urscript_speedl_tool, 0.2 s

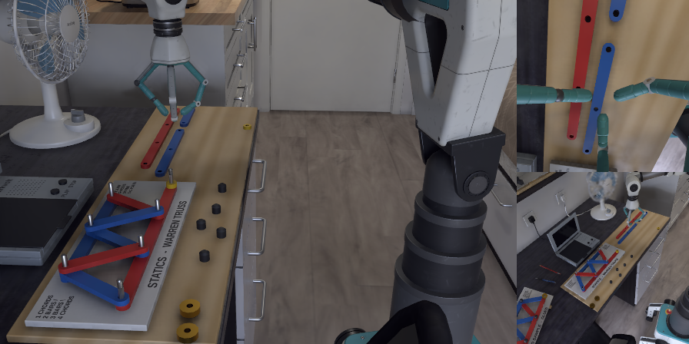R -187 457 1162, 0 100 -1, 93 -1 -37, 31, tips 0 -22 167, 19 11 167, -19 11 167. Base. Camera 513, 0 44 90, 100 0 0

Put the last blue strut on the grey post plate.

speedl(in_tool([0.219, -0.061, -0.001, 0.04, -0.01, -0.44]), a=5)
rq_move(209)
set_thumb([0.000, 0.000, 0.000])
set_index([0.000, 0.000, 0.000])
set_middle([0.000, 0.000, 0.000])
set_base([0.000, 0.000, 0.00])
